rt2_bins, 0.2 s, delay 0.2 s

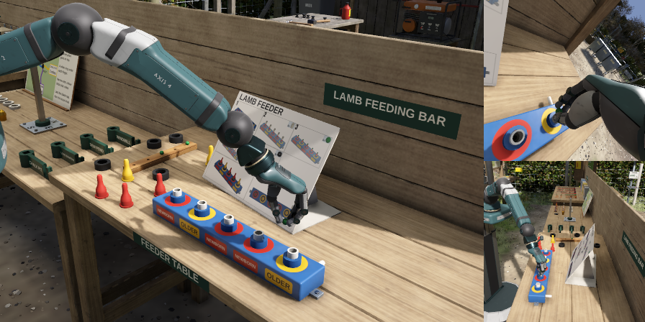R 677 -392 145, 0 1 -100, 83 -56 0, 7, tips 15 33 124, 25 55 126, 6 56 125. Base. Camera 168 -1169 698, 42 81 -41, 89 -45 1

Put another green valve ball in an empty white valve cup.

0 128 124 114 127 127 126 255 128 128 128 128 128 128 128 128 128 128 128 128
